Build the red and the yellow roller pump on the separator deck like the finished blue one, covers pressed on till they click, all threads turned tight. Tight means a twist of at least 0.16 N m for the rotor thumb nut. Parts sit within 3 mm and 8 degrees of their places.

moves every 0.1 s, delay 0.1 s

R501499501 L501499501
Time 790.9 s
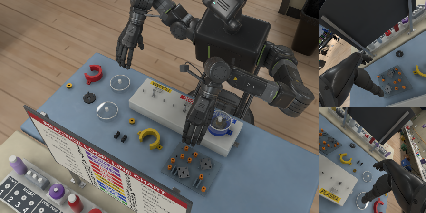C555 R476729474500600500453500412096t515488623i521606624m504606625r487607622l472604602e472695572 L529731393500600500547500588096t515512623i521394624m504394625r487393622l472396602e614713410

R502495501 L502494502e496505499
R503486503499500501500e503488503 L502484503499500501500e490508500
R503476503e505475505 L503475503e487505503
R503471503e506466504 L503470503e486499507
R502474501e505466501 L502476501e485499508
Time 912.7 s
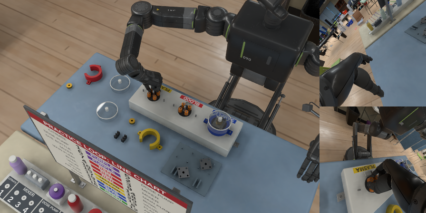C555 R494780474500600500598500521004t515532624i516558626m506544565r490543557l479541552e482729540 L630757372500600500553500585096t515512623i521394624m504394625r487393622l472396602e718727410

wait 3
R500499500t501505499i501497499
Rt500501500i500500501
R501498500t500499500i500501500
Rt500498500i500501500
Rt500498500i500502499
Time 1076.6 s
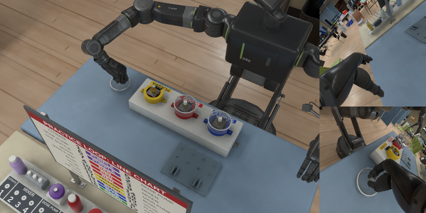C555 R454790497500600500596500471007t516535625i524555626m506559626r490540562l479539556e485731550 L630757372500600500553500585096t515512623i521394624m504394625r487393622l472396602e718728410

hold
R502493500
R503483499m500494497r499501499l500501499
R509471494t500509497
R519462488l500501499
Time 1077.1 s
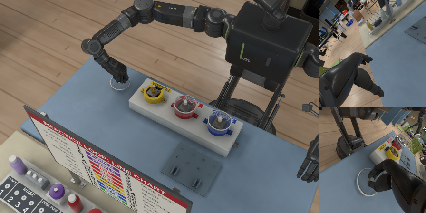C555 R454787497500600500596500471007t516535625i524555626m506559626r490540559l479540554e485730550 L629757372500600500553500585096t515512623i521394624m504394625r487393622l472396602e718728410

R529458482r500501499l500501499
R534456479
R537457476t500510497i499496498r500501499l500500499e499490501
R540461474t500511497m500493497r500501499l500500499
R544467472r500501499
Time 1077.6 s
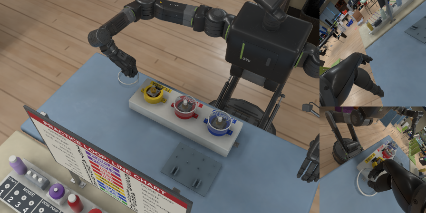C555 R468767487499600500596501471007t516535625i524555625m506559626r490542557l478542552e486727553 L630757372500600500553500585096t515512623i521394624m504394625r487393622l472396602e718728410

R546475471r500501499
R545489472
R540507474
R529519481
R517522489499500499500
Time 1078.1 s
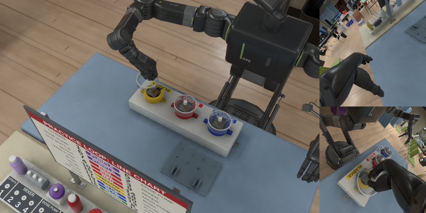C555 R490759473499600501596501471007t516535625i524555625m506559626r490543556l478542551e484725548 L630757372500600500553500585096t515512623i521394624m504394625r487393622l472396602e718728410

R507517496
R502508500
hold
hold
hold
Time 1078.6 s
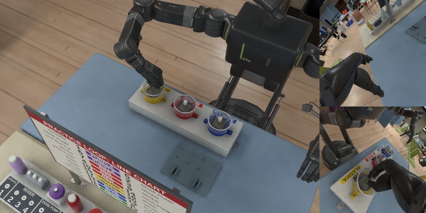C555 R494766470500600500596500471007t516535625i524555625m506559626r490543556l478542551e484726548 L630757372500600500553500585096t515512623i521394624m504394625r487393622l472396602e718728410

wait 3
R501500500
R501502499
R501504499
R500504500m500492496
R500504501
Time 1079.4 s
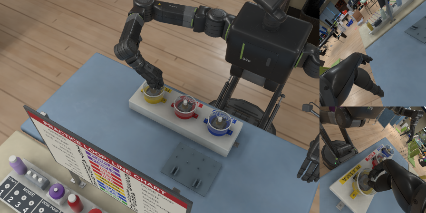C555 R494767469500600500596500471007t516535625i524555625m506559626r490543556l478542551e484726547 L630757372500600500553500585096t515512623i521394624m504394625r487393622l472396602e718728410

R500504501
R501503501
hold
R500499500
hold
hold
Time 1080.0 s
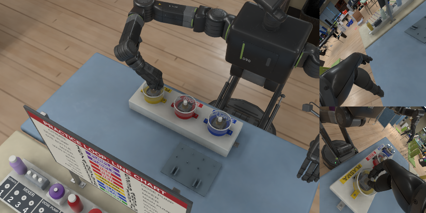C555 R494768470500600500596500471007t516535625i524554625m507559625r490543556l478542551e484727548 L630757372500600500553500585096t515512623i521394624m504394625r487393622l472396602e718728410

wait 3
R501500500
R501502500
R501503500
R500505500
R500507500
R500509500t498511496i499498499
R500510500
R500512500t500512496i499496499m499495499
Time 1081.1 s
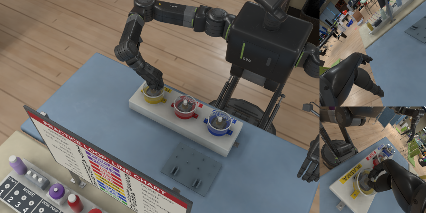C555 R494769470500600499596500471007t516535625i523554625m506558624r490543556l478542551e484727548 L630757372500600500553500585096t515512623i521394624m504394625r487393622l472396602e718728410

R500513500
R500513500
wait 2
R500506500
R500499500
R500498499
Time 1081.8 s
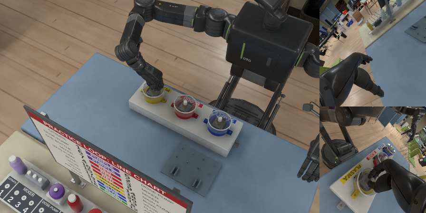C555 R494769470499600500596501471006t516535624i523554625m506558625r490543556l478542551e484727548 L630757372500600500553500585096t515512623i521394624m504394625r487393622l472396602e718728410

hold
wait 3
Rt500506499i499498499m500497499
R501499500t499500500i500499500m500499500
Rt500499500i500501500m500501500
R500498500t500499500i500502500m500502500
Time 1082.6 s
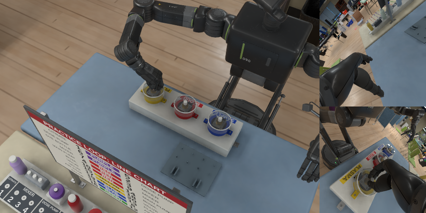C555 R494769470500600500596500471008t516534625i524555625m506559626r490543556l478542551e484727548 L630757372500600500553500585096t515512623i521394624m504394625r487393622l472396602e718728410

Rt500498500i500503500m500503500
Rt500498500i500503500m500503500
Rt500492500i500512500m500508500r500499502l501498502
R501497500t500488500i500516500m500512500r500498506l500499503
R501489500500502500500t499484500i500519500m500516500l501498504
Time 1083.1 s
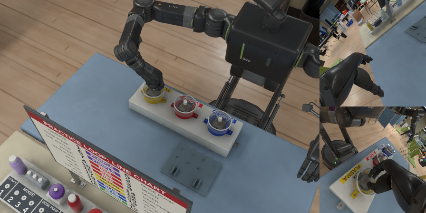C555 R494768469500600500596500471021t516528625i524563625m506566626r490542558l478541552e484727547 L630757372500600500553500585096t515512623i521394624m504394625r487393622l472396602e718728410

R500481500500506500500t499482500i500518500m501517500r500499503l501499505
R499481498500515500500t500486500i500513500m501513500r500500502
R498485496500525500500t500492499i500508500m500508499r500500502l500500504
R498488495500532500500r500500502l500500502
R497488494500535500500r500500502
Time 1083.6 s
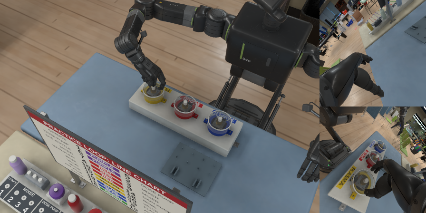C555 R494761468500600500585500447063t515508625i524586626m506586625r490541564l479539559e485726551 L630757372500600500553500585096t515512623i521394624m504394625r487393622l472396602e718728410

R497488494500536500500r500500502
R497488494499536500500
R498488494499536500500
R498488494500536500500
R497488494500536500500
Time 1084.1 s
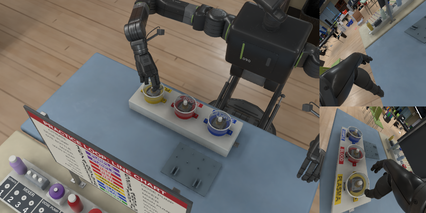C555 R492755465500600500537500407064t515508624i524586626m506587625r490540566l479539559e488726560 L630757372500600500553500585096t515512623i521394624m504394625r487393622l472396602e718728410

R497488493500536500500
R497488493500536500500
R498488494500536500500
R498489494499533500500
R498491495499529500500
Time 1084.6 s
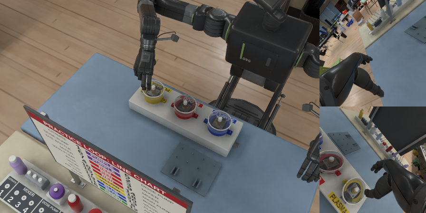C555 R490749461500600500474500404064t515508624i524586626m506587625r490540566l479539559e488725560 L630757372500600500553500585096t515512623i521394624m504394625r487393622l472396602e718728410

R499495496500522500500e494495487
R499500498501515500500e495496491
hold
R500501500500503500500
hold
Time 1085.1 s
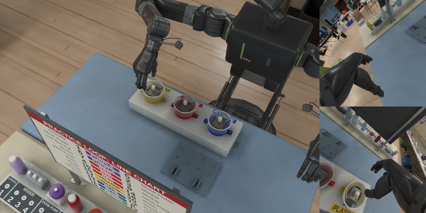C555 R489748460500600500447500415064t515508624i524586626m506587625r490540566l479539559e486724555 L630757372500600500553500585096t515512623i521394624m504394625r487393622l472396602e718728410

hold
hold
hold
hold
hold
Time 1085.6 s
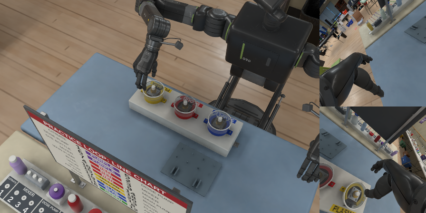C555 R489748460500600500447500415064t515508624i524586626m506587625r490540566l479539559e486724555 L630757372500600500553500585096t515512623i521394624m504394625r487393622l472396602e718728410

hold
hold
hold
hold
hold
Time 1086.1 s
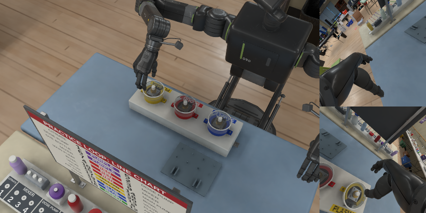C555 R489748460500600500447500415064t515508624i524586626m506587625r490540566l479539559e486724555 L630757372500600500553500585096t515512623i521394624m504394625r487393622l472396602e718728410

done
